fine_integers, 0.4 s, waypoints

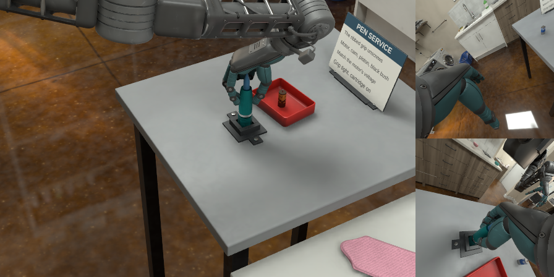R 442 -591 82, -2 4 -100, -63 78 4, 21, tips 15 29 124, 24 66 125, 6 64 126, -10 40 64. L 381 -77 137, 0 0 -100, -100 0 0, 96, tips 15 12 123, 21 -106 124, 4 -106 125, -13 -107 122. Camera -370 -1308 916, 53 54 -66, 71 -70 -1
44218,-59058,8153,10410,-29562,-676,2106,1531,2900,12424,2357,6585,12534,584,6426,12555,-967,4042,6375,38123,-7714,13704,-22218,22209,5,9600,1504,1196,12309,2111,-10564,12424,396,-10617,12530,-1255,-10689,12155

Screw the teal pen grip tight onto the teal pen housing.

44194,-59171,8123,2532,-31330,-680,529,1631,4000,12124,2256,5985,12334,584,5726,12255,-966,4040,5964,38125,-7722,13711,-22219,22209,3,9600,1504,1196,12309,2111,-10564,12424,396,-10617,12530,-1255,-10689,12155
